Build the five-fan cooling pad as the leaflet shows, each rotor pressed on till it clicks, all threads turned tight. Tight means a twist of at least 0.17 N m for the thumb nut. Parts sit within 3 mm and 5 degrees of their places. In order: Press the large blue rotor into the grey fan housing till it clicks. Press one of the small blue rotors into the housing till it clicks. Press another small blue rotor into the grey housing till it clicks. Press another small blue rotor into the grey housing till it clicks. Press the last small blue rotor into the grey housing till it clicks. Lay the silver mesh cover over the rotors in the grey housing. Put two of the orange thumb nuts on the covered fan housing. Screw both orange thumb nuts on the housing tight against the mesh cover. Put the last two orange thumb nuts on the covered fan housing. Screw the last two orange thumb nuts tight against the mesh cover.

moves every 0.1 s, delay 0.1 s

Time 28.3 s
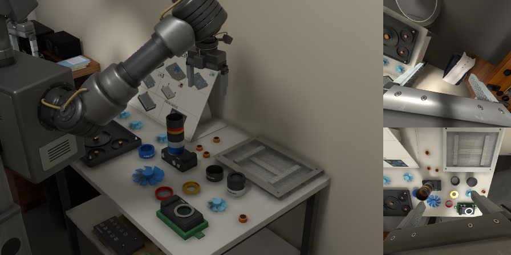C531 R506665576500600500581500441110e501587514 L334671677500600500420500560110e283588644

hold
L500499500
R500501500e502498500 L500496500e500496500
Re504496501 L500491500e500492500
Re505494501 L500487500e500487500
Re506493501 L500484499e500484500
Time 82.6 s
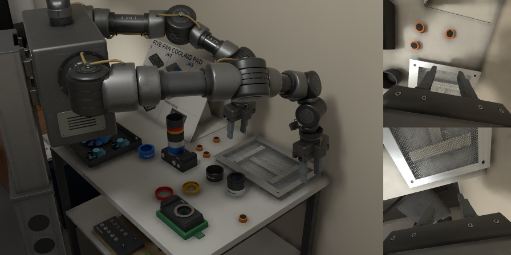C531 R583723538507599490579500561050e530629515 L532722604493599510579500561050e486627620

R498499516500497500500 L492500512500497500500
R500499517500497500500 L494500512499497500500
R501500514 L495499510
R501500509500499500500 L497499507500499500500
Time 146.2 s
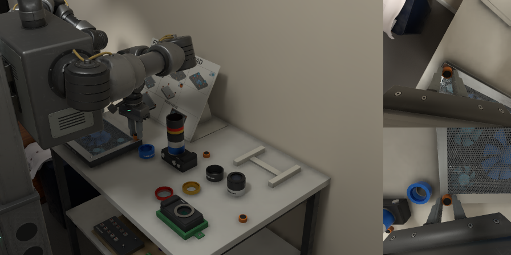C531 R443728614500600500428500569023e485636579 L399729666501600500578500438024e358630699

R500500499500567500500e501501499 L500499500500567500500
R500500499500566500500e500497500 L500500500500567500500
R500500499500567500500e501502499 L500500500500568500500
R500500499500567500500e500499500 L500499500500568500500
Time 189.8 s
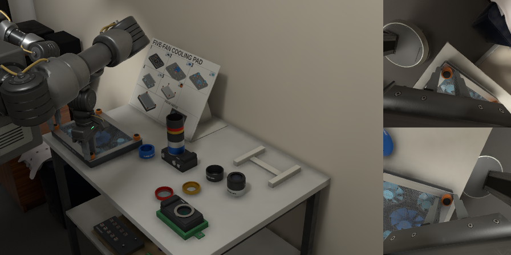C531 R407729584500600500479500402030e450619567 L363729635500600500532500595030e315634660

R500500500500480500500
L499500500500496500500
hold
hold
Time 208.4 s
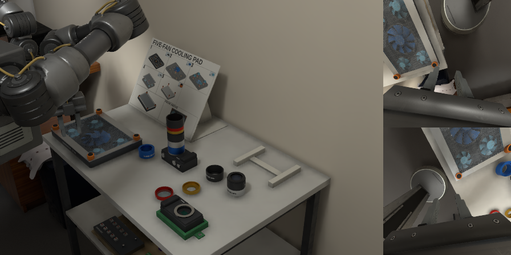C531 R397699572500600500591500541038e451604564 L354699624500600500401500486038e314600658

done
